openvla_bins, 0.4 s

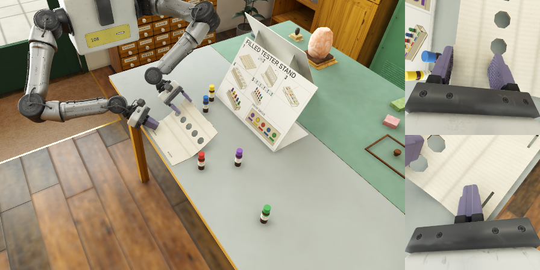R -199 -40 1376, 85 49 18, -26 69 -68, 0. L -79 -125 1387, 71 69 14, -70 70 12, 58. Base. Camera 986, 1 -70 -72

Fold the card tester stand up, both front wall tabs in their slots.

128 128 128 128 128 128 0 142 138 150 92 84 170 195 128 128 128
